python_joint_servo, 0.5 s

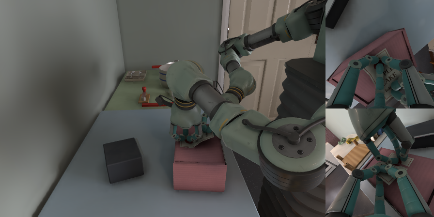R joints 56 46 -99 132 -3 -49 -123, 436 -24 140, 61 70 -37, 21 -59 -78, 0, tips 0 -7 147, 8 3 147, -8 4 147. L joints 63 15 -66 88 -140 104 -63, 508 -31 116, -2 -34 -94, -8 -94 34, 10, tips 0 14 147, 11 -6 146, -11 -6 146. Torso joints 416. Base. Camera 552 559 509, 4 -90 -44, -100 -2 -5
right.servo_j([0.985, 0.810, -1.724, 2.297, -0.059, -0.851, -2.146])
right.gripper.move(0.000)
right.move_thumb(0.000, -0.007, 0.147)
right.move_index(0.008, 0.003, 0.147)
right.move_middle(-0.008, 0.004, 0.147)
left.servo_j([1.096, 0.262, -1.151, 1.535, -2.452, 1.816, -1.092])
left.gripper.move(0.010)
left.move_thumb(0.000, 0.014, 0.147)
left.move_index(0.011, -0.006, 0.146)
left.move_middle(-0.011, -0.006, 0.146)
torso.move(0.416)
base.move(0.000, 0.000, 0.000)

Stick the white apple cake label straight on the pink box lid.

right.servo_j([0.986, 0.809, -1.724, 2.295, -0.058, -0.849, -2.146])
right.move_thumb(0.000, -0.008, 0.147)
right.move_index(0.009, 0.003, 0.147)
right.move_middle(-0.009, 0.004, 0.147)
left.servo_j([1.090, 0.260, -1.152, 1.527, -2.451, 1.811, -1.096])
left.gripper.move(0.019)
left.move_index(0.018, -0.012, 0.150)
left.move_middle(-0.014, -0.010, 0.149)
